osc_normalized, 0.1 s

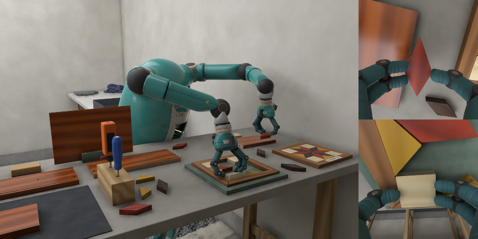R 573 -399 28, 28 -18 -94, 53 85 -1, 45, tips 0 -33 131, 12 29 130, -12 29 130. L 564 74 62, 4 11 -99, 93 -38 -1, 29, tips 0 25 130, 12 -21 131, -12 -21 131. Base. Camera 923 -1303 432, -51 83 -21, 85 52 -1

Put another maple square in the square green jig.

[0.000, 0.001, 0.015, 0.000, 0.000, 0.000, 0.53, 0.000, 0.000, 0.000, 0.000, 0.000, 0.000, 0.000, 0.000, 0.000, 0.000, 0.000, 0.000, 0.000, 0.000, 0.000, 0.78, 0.000, 0.000, 0.000, 0.000, 0.000, 0.000, 0.000, 0.000, 0.000, 0.000, 0.000, 0.000]
